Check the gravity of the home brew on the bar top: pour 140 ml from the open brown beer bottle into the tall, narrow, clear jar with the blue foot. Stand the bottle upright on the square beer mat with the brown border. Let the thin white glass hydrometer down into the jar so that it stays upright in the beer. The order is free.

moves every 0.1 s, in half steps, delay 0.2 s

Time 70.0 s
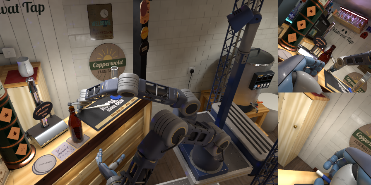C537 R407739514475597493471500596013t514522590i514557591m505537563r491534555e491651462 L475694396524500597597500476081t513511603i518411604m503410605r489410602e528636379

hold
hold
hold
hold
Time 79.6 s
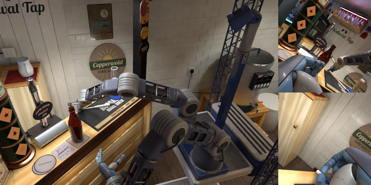C537 R407739514475597493471500596000t515530590i516544592m505538553r491534548e491651462 L475694396524500597597500476081t513511603i518411604m503410605r489410602e528636379

hold
hold
hold
hold
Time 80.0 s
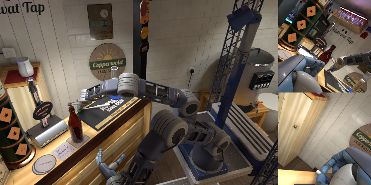C537 R407739514475597493471500596000t515530590i516544592m505538553r491534548e491651462 L475694396524500597597500476081t513511603i518411604m503410605r489410602e528636379

hold
hold
hold
hold
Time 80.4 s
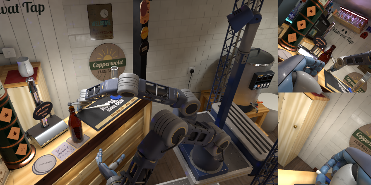C537 R407739514475597493471500596000t515530590i516544592m505538553r491534548e491651462 L475694396524500597597500476081t513511603i518411604m503410605r489410602e528636379

hold
hold
hold
hold
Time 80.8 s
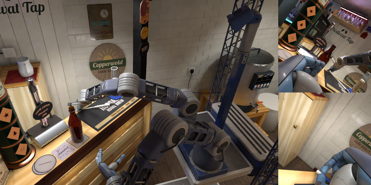C537 R407739514475597493471500596000t515530590i516544592m505538553r491534548e491651462 L475694396524500597597500476081t513511603i518411604m503410605r489410602e528636379

hold
hold
hold
hold
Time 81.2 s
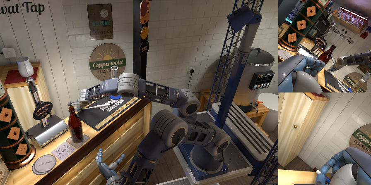C537 R407739514475597493471500596000t515530590i516544592m505538553r491534548e491651462 L475694396524500597597500476081t513511603i518411604m503410605r489410602e528636379

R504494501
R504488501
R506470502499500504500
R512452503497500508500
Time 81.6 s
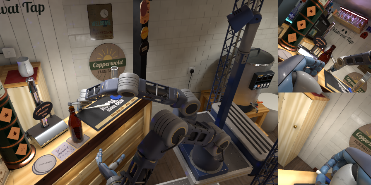C537 R407738514475597493472500596000t515530590i516544592m505538553r491534548e491651462 L475694396524500597597500476081t513511603i518411604m503410605r489410602e528636379

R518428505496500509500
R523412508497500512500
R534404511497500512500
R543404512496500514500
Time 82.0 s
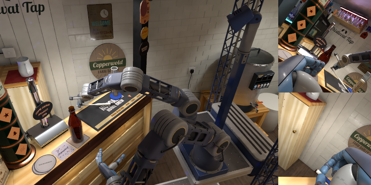C537 R409726514469595491471500596000t515530590i516544592m505538553r491534548e496644463 L475694396524500597597500476081t513511603i518411604m503410605r489410602e528636379

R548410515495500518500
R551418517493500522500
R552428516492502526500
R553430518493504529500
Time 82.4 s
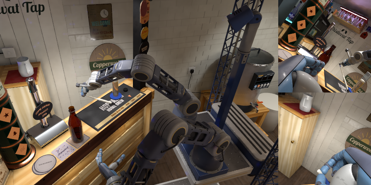C537 R418707517458590488471500596000t515530590i516544592m505538553r491534548e508628464 L475694396524500597597500476081t513511603i518411604m503410605r489410602e528636379

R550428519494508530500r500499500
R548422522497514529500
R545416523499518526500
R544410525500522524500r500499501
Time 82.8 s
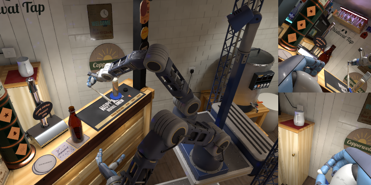C537 R428691521439578486476499597000t514530590i516544592m505538553r491533548e522616466 L475694396524500597597500476081t513511603i518411604m503410605r489410602e528636379

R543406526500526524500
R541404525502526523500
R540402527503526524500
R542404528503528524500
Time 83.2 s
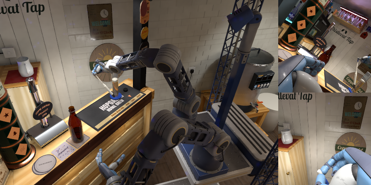C537 R436672526425566498493496600000t514530590i516544592m505538553r491532549e533613457 L475694396524500597597500476081t513511603i518411604m503410605r489410602e528636379

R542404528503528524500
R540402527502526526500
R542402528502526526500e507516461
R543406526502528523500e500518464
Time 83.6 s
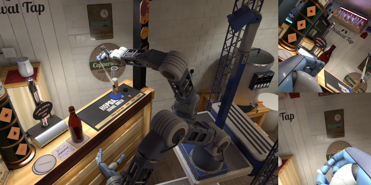C537 R444651533416552515514494599000t514530590i516544592m505538553r491532549e539615446 L475694396524500597597500476081t513511603i518411604m503410605r489410602e528636379

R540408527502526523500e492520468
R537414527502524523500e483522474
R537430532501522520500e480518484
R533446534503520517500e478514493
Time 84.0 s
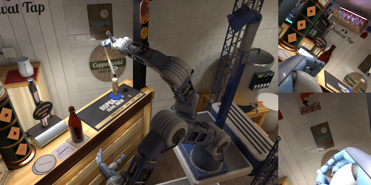C537 R452631538412536531533497594000t514530590i516544592m505538553r491532549e540618439 L475694396524500597597500476081t513511603i518411604m503410605r489410602e528636379

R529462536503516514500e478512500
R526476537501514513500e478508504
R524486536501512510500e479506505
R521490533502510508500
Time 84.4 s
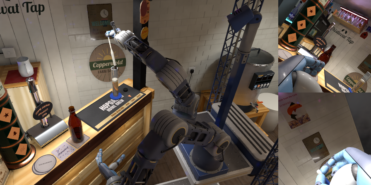C537 R458620546414526544545501589000t514530590i516544592m505538553r491532549e536621437 L475695396524500597597500476081t513511603i518411604m503410605r489410602e528636379

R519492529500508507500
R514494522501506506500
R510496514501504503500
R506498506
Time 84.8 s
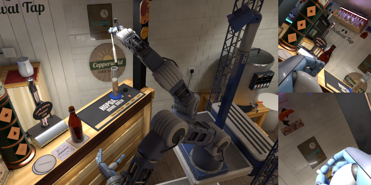C537 R462618552416520550551504586000t514530590i516544592m505538553r491532549e532622439 L475694396524500597597500476081t513511603i518411604m503410605r489410602e528636379

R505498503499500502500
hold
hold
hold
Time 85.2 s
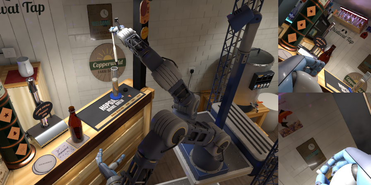C537 R463618554416519550552504585000t514530590i516544592m505538553r491532549e531622439 L475694396524500597597500476081t513511603i518411604m503410605r489410602e528636379

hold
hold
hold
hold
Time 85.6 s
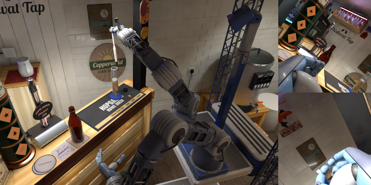C537 R463618554416519550552504585000t514530590i516544592m505538553r491532549e532622439 L475694396524500597597500476081t513511603i518411604m503410605r489410602e528636379

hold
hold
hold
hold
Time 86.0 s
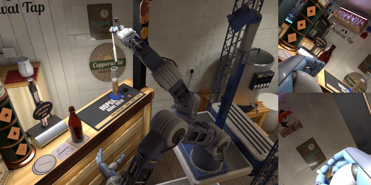C537 R463618554416519550552504585000t514530590i516544592m505538553r491532549e531622439 L475694396524500597597500476081t513511603i518411604m503410605r489410602e528636379

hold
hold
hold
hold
